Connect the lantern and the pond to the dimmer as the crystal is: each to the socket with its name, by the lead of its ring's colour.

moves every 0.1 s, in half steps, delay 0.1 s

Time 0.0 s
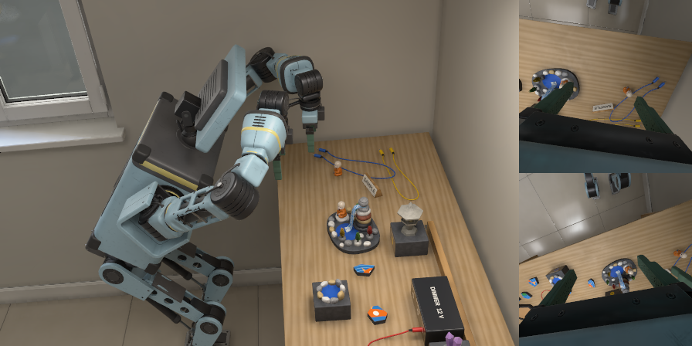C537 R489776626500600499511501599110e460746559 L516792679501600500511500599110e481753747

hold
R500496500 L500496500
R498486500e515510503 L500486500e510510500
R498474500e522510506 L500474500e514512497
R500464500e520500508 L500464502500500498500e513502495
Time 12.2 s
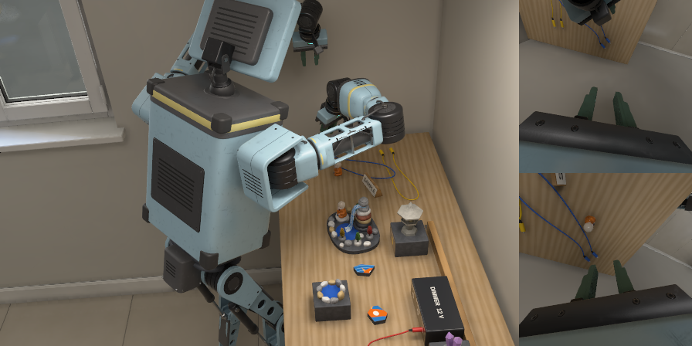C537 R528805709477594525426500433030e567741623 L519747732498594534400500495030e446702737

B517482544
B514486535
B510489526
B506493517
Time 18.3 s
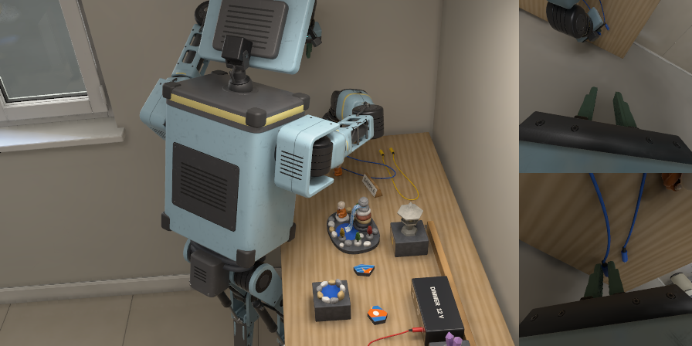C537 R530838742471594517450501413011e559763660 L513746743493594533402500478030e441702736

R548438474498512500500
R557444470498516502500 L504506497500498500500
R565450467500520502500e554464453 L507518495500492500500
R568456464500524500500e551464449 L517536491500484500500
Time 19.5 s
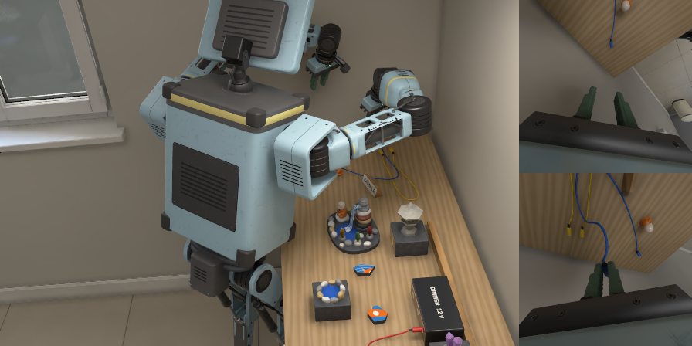C537 R570806722481594529417500444011e587743630 L525774735479594527421500439033e460716732

R570454464500524500500e517478454 L533582479500464500500
R570458462498524500500e514480457 L529588480500466500503
R572454463500524500500e512478457 L525586483500470500500
R570456464500524500500 L518588488500474500500
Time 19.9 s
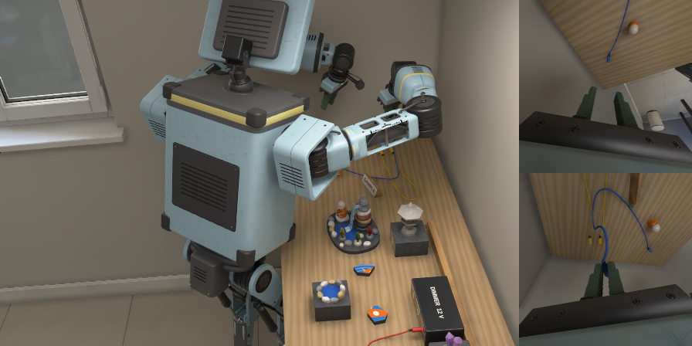C537 R585796714486594532408500460011e591738619 L532792731473594520439500421036e471728726

R570456464500524500500 L511588492500478500500
R569456466500522500500 L502586498502484500500e514548487
R561460470500520500500 L492582502502490500500e505540495
R548470474500516500500 L489566504500494500500
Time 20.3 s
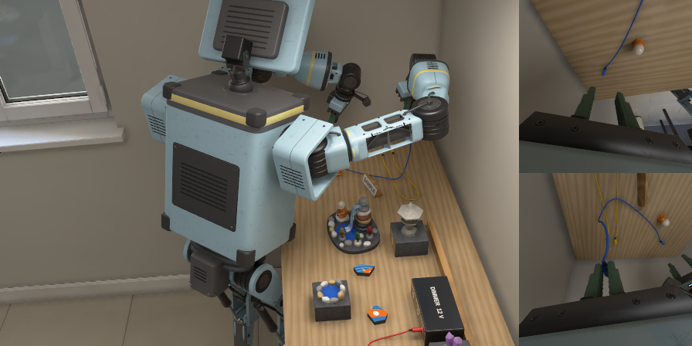C537 R600786706492594534403500477011e593734611 L535811729469594516453500412036e476740722

R533480481498510500500 L489548506
R518488490498506500500 L493526505
R509494496500504498500 L496512501
L498506500
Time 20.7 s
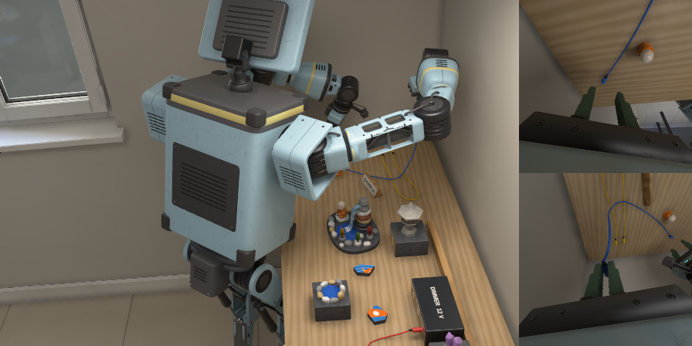C537 R608781702494594534401499485011e593732608 L533822730469594515456500410036e476746723

L500502500
hold
hold
hold
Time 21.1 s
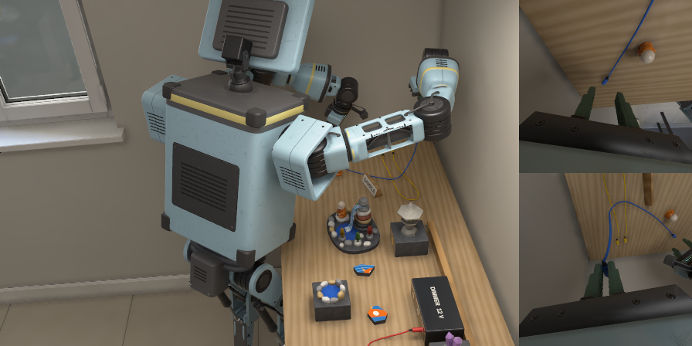C537 R609781702496594534401500486011e593732608 L532823730469594515456500410036e476747723

hold
hold
L494512501500504500500
L487526505500510500500
